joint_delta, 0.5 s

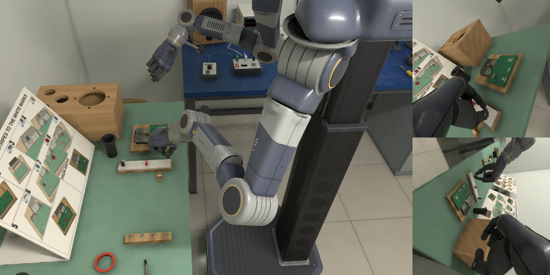R joints -73 -26 97 93 77 -74 -128, 440 -329 147, 68 -5 -73, 7 100 0, 9, tips 18 30 107, 18 64 108, 7 43 74, -10 40 66, -22 39 60. L joints 42 34 -113 93 2 -49 48, 391 -27 53, 5 -4 -100, -82 56 -6, 0, tips 15 -38 124, 16 -55 125, 6 -44 66, -10 -42 59, -21 -41 53. Torso joints 710. Base. Camera 309 741 855, -5 -72 -69, -100 6 1

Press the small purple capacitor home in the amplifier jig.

R501500500501500500500500t500500500i500500500m500500500r500500499l500500500 L231487706404503453526500t502493498i501505498m500500501r500500500l501500499 B500500500
